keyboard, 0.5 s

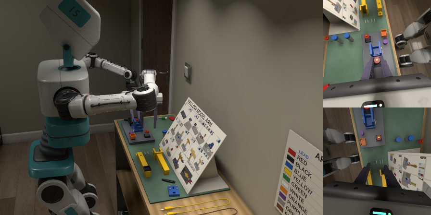R -44 750 1479, 0 100 0, 100 0 3, 50. L -123 828 1696, 15 86 -48, -96 0 -29, 23. Base. Camera 1706, 1 40 91, 100 -3 0

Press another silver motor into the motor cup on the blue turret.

L> z15
